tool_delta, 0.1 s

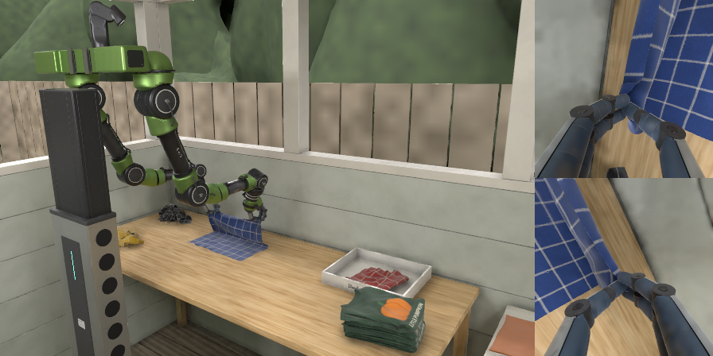R -49 695 1976, 28 79 55, 76 -53 37, 0, tips 0 -5 146, 12 1 147, -12 3 148. L -284 722 2181, 48 79 38, -43 59 -68, 0, tips 0 7 145, 12 -1 145, -12 -3 147. Base. Camera 1659, -1 25 97, 100 2 0

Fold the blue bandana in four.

R484455503501502487500t500510495i500492497m500490495 L493537502500503513500t500493497i500504498m500508496 B500500500
